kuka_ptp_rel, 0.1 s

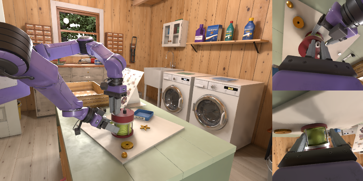R joints 100 -14 49 89 9 52 -75, 492 203 52, 66 50 -56, -60 80 0, 80. L joints 112 44 61 101 77 88 -92, 508 191 136, 0 0 -100, -88 47 0, 19. Torso joints 685. Base. Camera 651 -467 394, -7 97 -23, 100 8 4

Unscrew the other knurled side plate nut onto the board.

R: GRIP(70.6)
L: PTP_REL {A1 -0.37, A2 0.15, A3 0.48, A4 0.02, A5 -0.43, A6 0.34, A7 11.95}
L: GRIP(0.0)
